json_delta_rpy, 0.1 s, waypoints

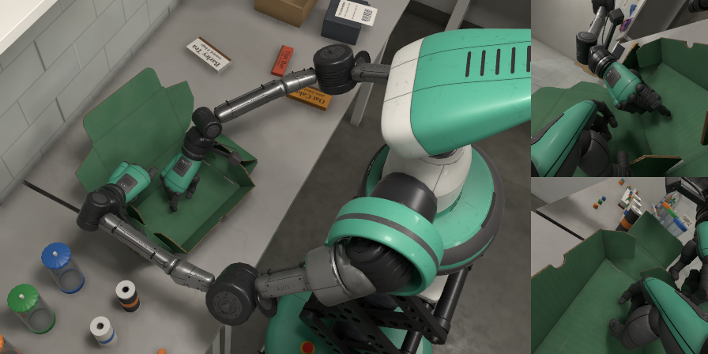R 504 123 18, 0 0 -100, 20 98 0, 13, tips 17 35 122, 14 83 126, 6 44 70, -10 40 63, -21 39 57. L 588 184 85, 26 -29 -92, 18 95 -25, 24, tips 15 -19 106, 17 -74 108, 6 -43 74, -10 -40 66, -22 -39 59. Base. Camera 71 706 1321, 19 -48 -85, -89 -46 6

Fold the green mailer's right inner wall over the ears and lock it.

{"right": {"position": {"x": -1.1, "y": -9.4, "z": -15.2}, "rotation": {"roll": -2.1, "pitch": 0.7, "yaw": -0.2}, "grip": 0.54, "thumb": {"thumb_x": -1.0, "thumb_y": -34.0, "thumb_z": 3.0}, "index": {"index_x": 2.3, "index_y": 12.9, "index_z": -2.1}, "middle": {"middle_x": 0.0, "middle_y": 0.0, "middle_z": 4.0}, "ring": {"ring_x": 0.0, "ring_y": 0.0, "ring_z": 2.0}, "little": {"little_x": 0.0, "little_y": 0.0, "little_z": 2.0}}, "left": {"position": {"x": -26.9, "y": 4.1, "z": -14.0}, "rotation": {"roll": -0.3, "pitch": 0.4, "yaw": 0.0}, "thumb": {"thumb_x": 3.0, "thumb_y": 1.0, "thumb_z": 1.0}, "index": {"index_x": -0.2, "index_y": -0.4, "index_z": 0.4}, "middle": {"middle_x": 0.8, "middle_y": 0.0, "middle_z": 0.0}, "ring": {"ring_x": -0.1, "ring_y": -0.1, "ring_z": -1.5}, "little": {"little_x": 0.3, "little_y": 0.0, "little_z": 0.0}}, "base": {"forward": -0.4, "left": 0.0, "turn_left": 0.0}}
